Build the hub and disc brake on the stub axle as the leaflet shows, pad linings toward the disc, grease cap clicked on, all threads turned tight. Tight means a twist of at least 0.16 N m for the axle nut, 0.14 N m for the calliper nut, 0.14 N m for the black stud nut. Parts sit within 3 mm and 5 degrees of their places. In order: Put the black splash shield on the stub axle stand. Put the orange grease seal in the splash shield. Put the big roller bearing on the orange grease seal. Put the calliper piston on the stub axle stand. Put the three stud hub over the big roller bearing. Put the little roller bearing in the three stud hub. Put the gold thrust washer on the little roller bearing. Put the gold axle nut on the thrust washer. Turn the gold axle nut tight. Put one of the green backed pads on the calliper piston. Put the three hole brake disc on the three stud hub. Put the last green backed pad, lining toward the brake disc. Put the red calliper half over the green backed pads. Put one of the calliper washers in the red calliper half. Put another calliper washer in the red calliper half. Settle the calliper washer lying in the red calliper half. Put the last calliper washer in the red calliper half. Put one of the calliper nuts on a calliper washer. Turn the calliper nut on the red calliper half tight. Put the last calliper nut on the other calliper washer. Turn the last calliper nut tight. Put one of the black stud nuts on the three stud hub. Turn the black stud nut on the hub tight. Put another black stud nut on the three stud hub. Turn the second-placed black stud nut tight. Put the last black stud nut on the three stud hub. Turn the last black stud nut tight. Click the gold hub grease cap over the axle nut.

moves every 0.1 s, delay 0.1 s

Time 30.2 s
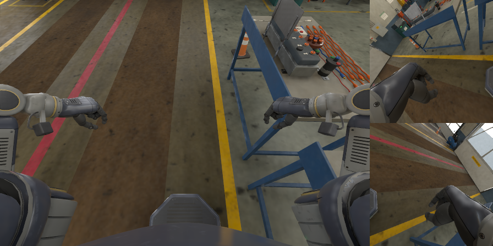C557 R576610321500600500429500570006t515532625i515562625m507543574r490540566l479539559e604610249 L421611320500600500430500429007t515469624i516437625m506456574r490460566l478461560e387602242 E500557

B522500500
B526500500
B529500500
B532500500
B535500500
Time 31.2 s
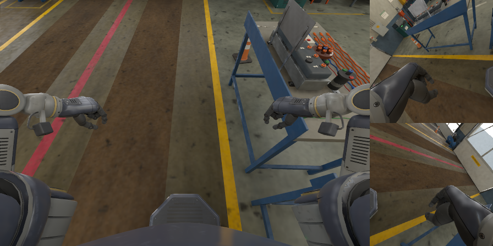C557 R576610321500600500429500570006t515532625i515562625m507543574r490540566l479539559e604610248 L421611320500600500430500429007t515469624i516437625m506456574r490460566l478461560e387602242 E500557

B552500500
B554500500
B555500500
B557500500
B559500500
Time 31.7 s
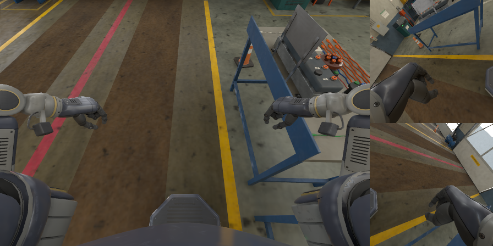C557 R576610321500600500429500570006t515532625i515562625m507543574r490540566l479539559e604610248 L421611320500600500430500429007t515469624i516437625m506456574r490460566l478461560e387602241 E500557

B561500500
B563500500
B564500500
B565500500
B566500499
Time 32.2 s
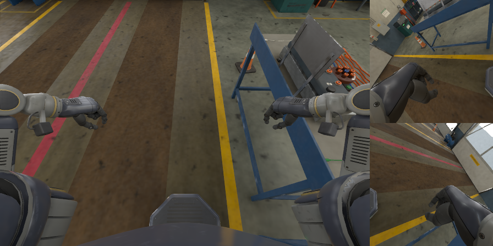C557 R576610321500600500429500570006t515532625i515562625m507543574r490540566l479539559e604610248 L421611320500600500430500429007t515469624i516437625m506456574r490460566l478461560e387602241 E500557

B567500499
B567500500
B568500500
B568500500
B568500500
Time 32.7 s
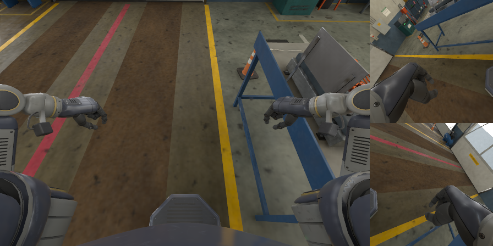C557 R576610321500600500429500570006t515532625i515562625m507543574r490540566l479539559e604610248 L421611320500600500430500429007t515469624i516437625m506456574r490460566l478461560e387602241 E500557

B567500500
B567500500
B567500500
B566500500
B565500500
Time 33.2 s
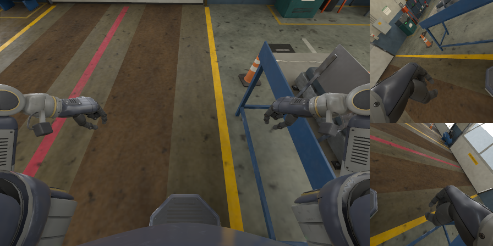C557 R576610320500600500429500570006t515532625i515562625m507543574r490540566l479539559e604610248 L421611320500600500430500429007t515469624i516437625m506456574r490460566l478461560e387602241 E500557

B564500500
B563500500
B562500500
B560500500
B558500499
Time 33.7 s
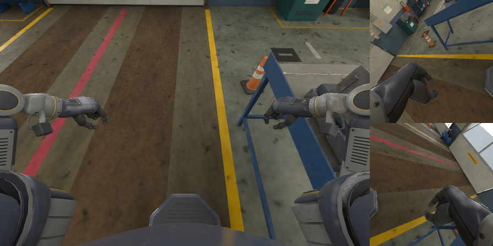C557 R576610320500600500429500570006t515532625i515562625m507543574r490540566l479539559e604610248 L421611320500600500430500429007t515469624i516437625m506456574r490460566l478461560e387602241 E500557

B556500499
B554500500
B551500500
B549500500
B547500500
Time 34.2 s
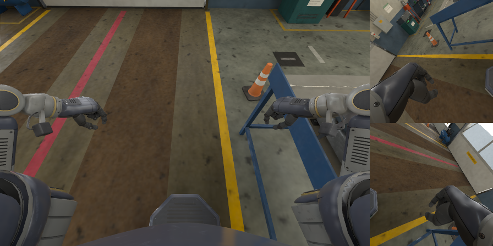C557 R576610320500600500429500570006t515532625i515562625m507543574r490540566l479539559e604610248 L421611319500600500430500429007t515469624i516437625m506456574r490460566l478461560e387602241 E500557

B545500500
B541500500
B538500500
B536500500
B533500500
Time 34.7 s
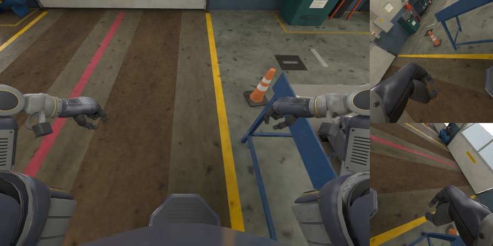C557 R576610320500600500429500570006t515532625i515562625m507543574r490540566l479539559e604610247 L421611319500600500430500429007t515469624i516437625m506456574r490460566l478461560e387602241 E500557

B529500500
B526500500
B523500500
B519500500
B516500500
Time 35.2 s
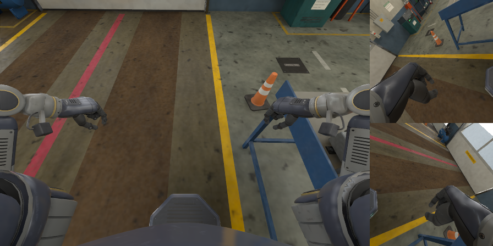C557 R576610320500600500429500570006t515532625i515562625m507543574r490540566l479539559e604610248 L421611319500600500430500429007t515469624i516437625m506456574r490460566l478461560e387602241 E500557

B512500500
B509500500
B505500500
hold
hold
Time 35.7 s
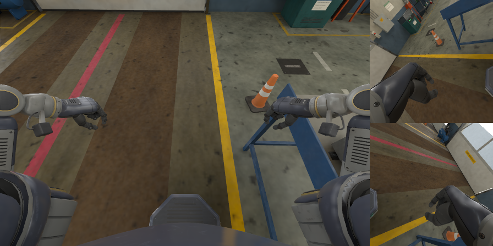C557 R576610320500600500429500570006t515532625i515562625m507543574r490540566l479539559e604610247 L421611319500600500430500429007t515469624i516437625m506456574r490460566l478461560e387602241 E500557

hold
B501500500
B505500499
B510500497
B515500496
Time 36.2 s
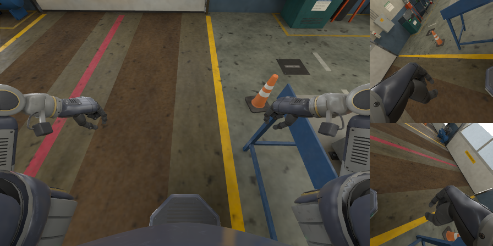C557 R576610321500600500429500570006t515532625i515562625m507543574r490540566l479539559e604610249 L421611320500600500430500429007t515469624i516437625m506456574r490460566l478461560e387602242 E500557

B520499495
B524499494
B529499492
B533499491
B537499490
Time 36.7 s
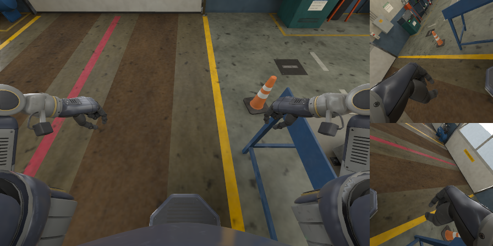C557 R576610321500600500429500570006t515532625i515562625m507543574r490540566l479539559e604610249 L421611320500600500430500429007t515469624i516437625m506456574r490460566l478461560e387602242 E500557

B541499490
B545499489
B548499487
B551498486
B554498486
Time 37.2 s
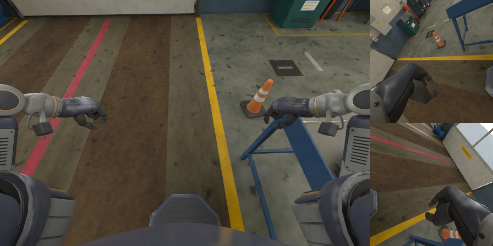C557 R576610321500600500429500570006t515532625i515562625m507543574r490540566l479539559e605610248 L421611320500600500430500429007t515469624i516437625m506456574r490460566l478461560e387602242 E500557

B557498485
B559498484
B561498484
B563498484
B564498483
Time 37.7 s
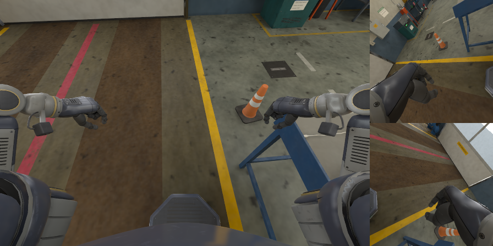C557 R576610321500600500429500570006t515532625i515562625m507543574r490540566l479539559e604610248 L421611320500600500430500429007t515469624i516437625m506456574r490460566l478461560e387602242 E500557

B565498483
B566498483
B566498483
B566497482
B566497483
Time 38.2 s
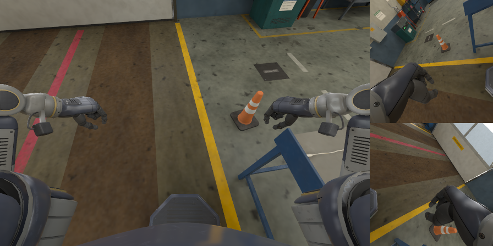C557 R576610321500600500429500570006t515532625i515562625m507543574r490540566l479539559e605610248 L421611320500600500430500429007t515469624i516437625m506456574r490460566l478461560e387602241 E500557

B565498483
B563498483
B562498483
B560498485
B558498485
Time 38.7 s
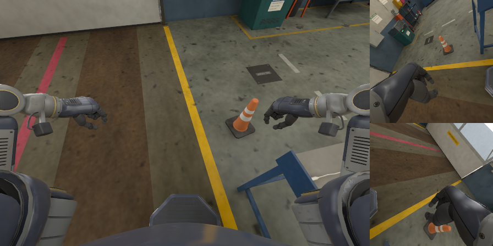C557 R576610320500600500429500570006t515532625i515562625m507543574r490540566l479539559e605610248 L421611320500600500430500429007t515469624i516437625m506456574r490460566l478461560e387602241 E500557

B556498485
B553499486
B550499487
B546498488
B542498489
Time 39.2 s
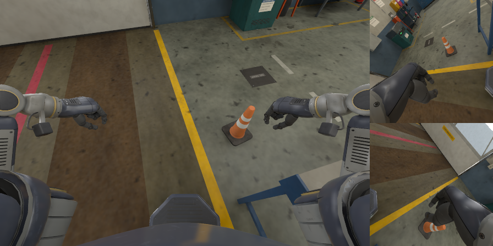C557 R576610320500600500429500570006t515532625i515562625m507543574r490540566l479539559e604610247 L421611319500600500430500429007t515469624i516437625m506456574r490460566l478461560e387602241 E500557

B539499490
B535499491
B531499492
B526500493
B521500494
